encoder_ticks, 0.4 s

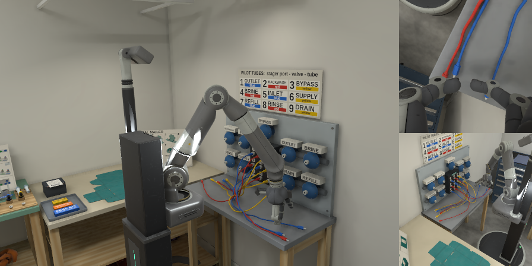R joints 30 24 -6 123 -4 32 -75, 446 -272 64, 8 -7 -99, 88 47 4, 15, tips 0 -20 157, 30 124 156, 0 18 160, -30 125 157. Torso joints 722. Base. Camera -611 -1155 810, 56 80 -23, 81 -58 -4
2387,2321,1981,3443,2004,2411,1194,15,0,-20,157,30,124,156,0,18,160,-30,125,157,722,0,0,2048

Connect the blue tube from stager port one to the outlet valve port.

2410,2383,1974,3424,2050,2405,1239,15,0,-20,157,30,124,156,0,18,160,-30,125,157,722,0,0,2048
